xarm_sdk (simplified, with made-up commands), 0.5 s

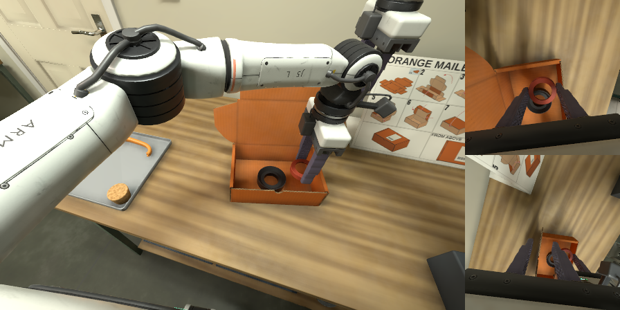R 585 -204 1052, 0 0 -100, -100 -10 0, 44. L 471 -126 907, 0 1 -100, -100 -9 0, 62. Base. Head 9 49. Camera 147 11 1297, 65 10 -75, 15 -99 0
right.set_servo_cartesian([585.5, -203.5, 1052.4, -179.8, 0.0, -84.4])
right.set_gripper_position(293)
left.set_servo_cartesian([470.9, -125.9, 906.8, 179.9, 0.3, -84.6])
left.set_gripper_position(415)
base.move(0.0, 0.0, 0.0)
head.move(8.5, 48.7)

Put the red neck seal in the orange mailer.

right.set_servo_cartesian([585.6, -203.2, 1052.4, -179.8, 0.0, -84.4])
left.set_servo_cartesian([472.4, -132.3, 840.4, 180.1, 0.2, -84.4])
left.set_gripper_position(376)
base.move(-0.1, 0.1, 0.0)
